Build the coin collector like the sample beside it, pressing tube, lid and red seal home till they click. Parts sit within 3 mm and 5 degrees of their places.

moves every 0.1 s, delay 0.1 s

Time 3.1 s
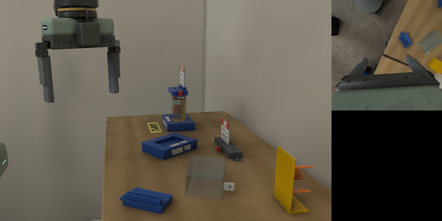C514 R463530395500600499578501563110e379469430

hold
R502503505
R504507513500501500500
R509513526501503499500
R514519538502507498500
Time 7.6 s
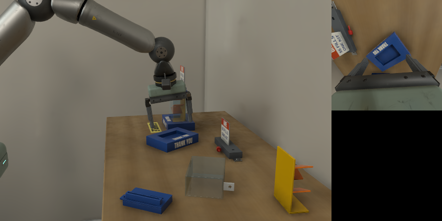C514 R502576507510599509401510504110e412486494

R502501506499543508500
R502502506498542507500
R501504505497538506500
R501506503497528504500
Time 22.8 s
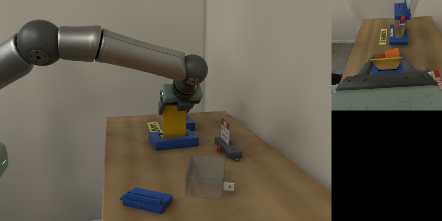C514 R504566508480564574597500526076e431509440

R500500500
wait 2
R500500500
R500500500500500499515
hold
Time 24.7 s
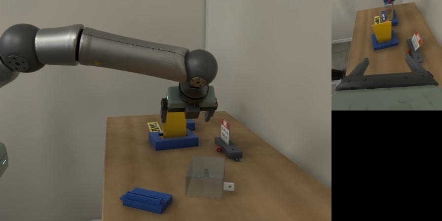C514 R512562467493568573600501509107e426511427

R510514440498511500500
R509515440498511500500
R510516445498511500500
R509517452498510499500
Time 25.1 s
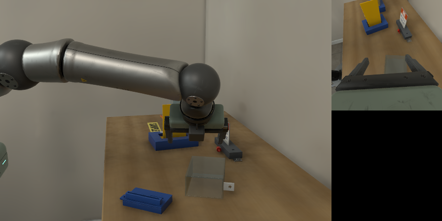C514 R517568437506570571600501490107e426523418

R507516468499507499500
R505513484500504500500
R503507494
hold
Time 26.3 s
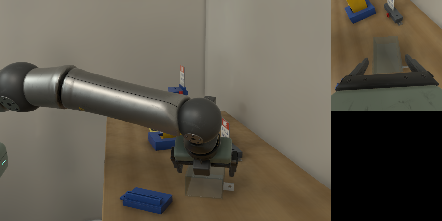C514 R521583432513571570598500481107e428529417

R504515515
R503512511
R501508507
R500505505
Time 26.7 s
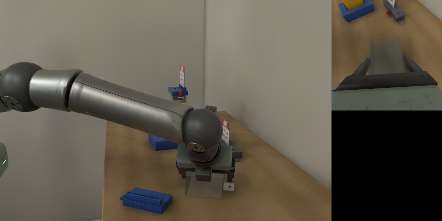C514 R523589438513571569598500481096e429529418

hold
hold
R500500500500500500460
R500500500500500500460
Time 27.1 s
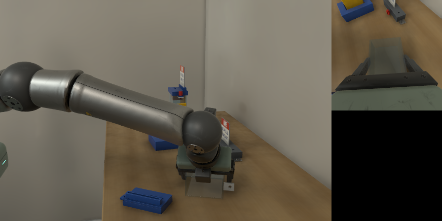C514 R523589438513571569598500481087e429529418

R500500500500500500460
R500500500500500500490
R500500500500500500490
R500500500500500500490
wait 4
R500491501501501501500
R499480504501503503500
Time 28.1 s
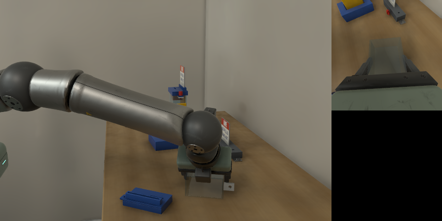C514 R523588439513571569598501481084e428529418

R497468512501509510500
R494460522503515519500
R492458532504521526500
R491461537504524531500
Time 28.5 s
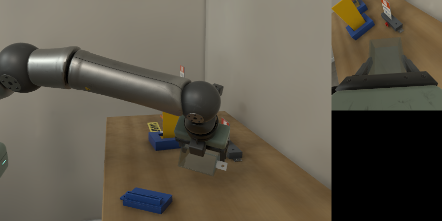C514 R520572448510571569588527460084e427516423

R490465538503526532500
R490469537503526532500
R490471537502526532500
R491474538501527533500
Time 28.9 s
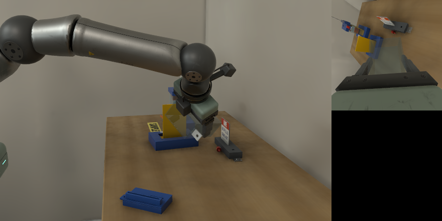C514 R516559462503572569550559437084e425507431

R490476539501527532500
R490478538500527532500
R490480537499526532500
R490482538498526533500
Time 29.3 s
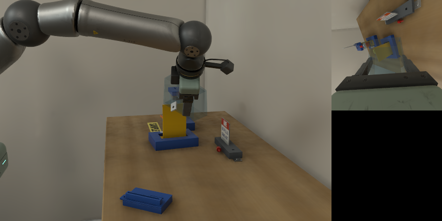C514 R511548481495572569480567429084e424497444

R490484537497526533500
R491487538497527532500
R491490538496527532500
R490493537495526532500
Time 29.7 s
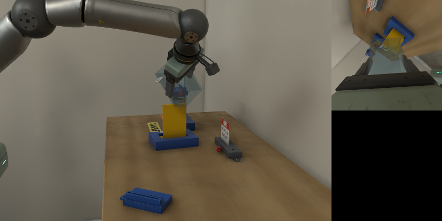C514 R507542498487571569426539445084e424494455

R491498534495524529500
R492504530495521525500
R495509520497515518500
R497510511498508510500
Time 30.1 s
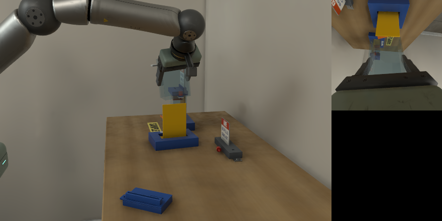C514 R503543511481571568405504470084e424493462

R499507503
hold
hold
R500499500500501500500
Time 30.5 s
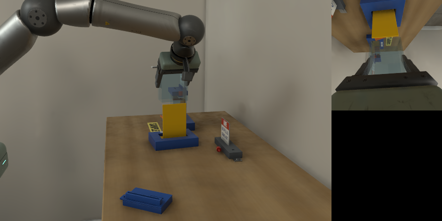C514 R503545512481571568404500473084e425493463

hold
hold
hold
R500502499
R500503499
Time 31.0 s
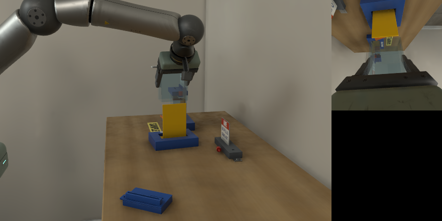C514 R503545512481571568404500474084e424493463

R500505498
R500505499
R500505499
R500505500
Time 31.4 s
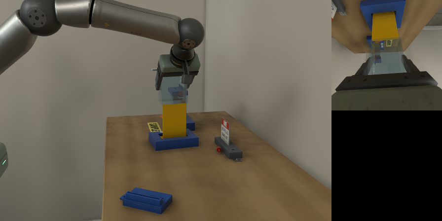C514 R503547512481571568404500474084e425493462

R500505500
R500505501
R500505501
R500505501
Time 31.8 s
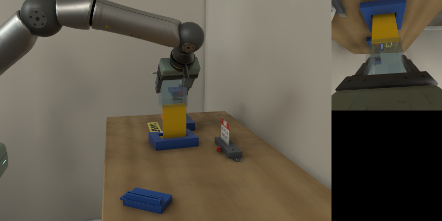C514 R503550512481571568404500474084e425494462

R500505500
R500505500
R500505500
R500504500
